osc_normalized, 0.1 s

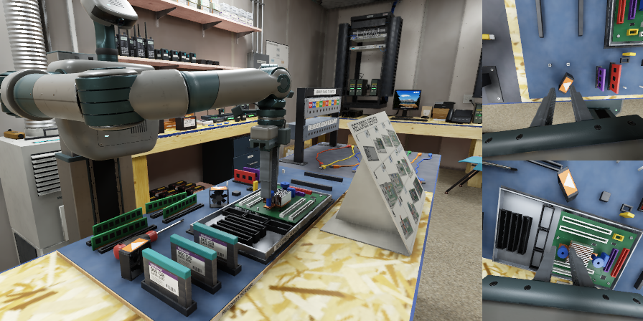R 623 91 78, 0 0 -100, -20 98 0, 30. L 404 405 116, 0 0 -100, 16 -99 0, 32. Camera 993 -475 325, -61 75 -24, 78 63 0

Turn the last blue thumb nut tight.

[0.000, 0.000, 0.000, 0.000, 0.000, 0.329, 0.52, 0.000, 0.000, 0.000, 0.000, 0.000, 0.000, 0.50]
